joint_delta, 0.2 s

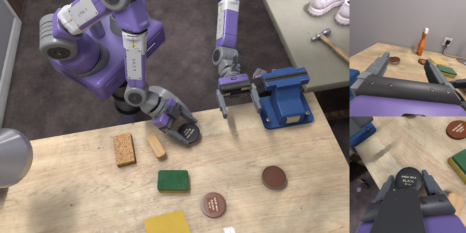R joints -42 60 -49 134 -25 -49 29, 480 -119 41, 69 18 -71, 26 -97 0, 75. L joints 40 76 46 102 116 32 -28, 607 -3 127, 71 -71 0, -71 -71 0, 94. Torso joints 285. Camera 801 -473 920, -38 36 -85, 79 60 -10

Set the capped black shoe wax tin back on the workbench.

R507527503493506482507490 L500503499498496500502500 T502
